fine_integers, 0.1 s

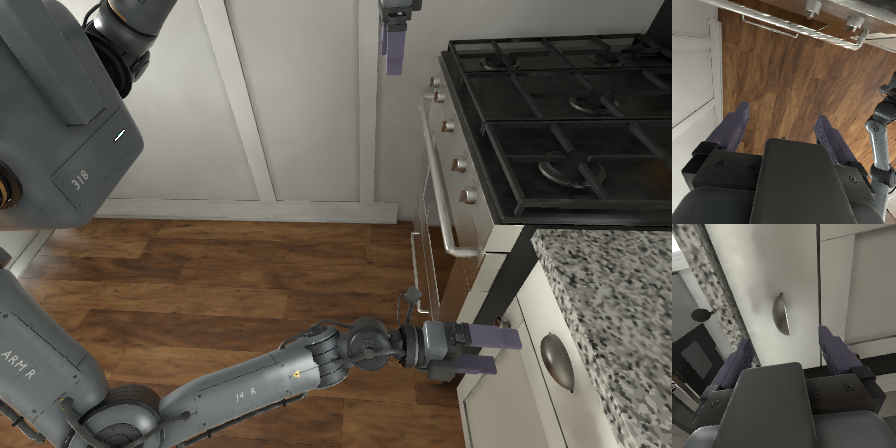R 754 -268 789, 100 -7 -5, -5 0 -100, 94. L 612 189 1085, 0 0 -100, 0 -100 0, 94. Base. Camera 530 -481 1323, -6 69 -72, 100 2 -6
75445,-26784,78857,-12141,13015,-12318,9400,61231,18943,108485,31405,-2,16,9400,0,0,0

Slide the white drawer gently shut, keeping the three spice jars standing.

73972,-26685,78912,-12114,13004,-12344,9400,61268,18951,108480,31412,-1,20,9400,19,-1,3
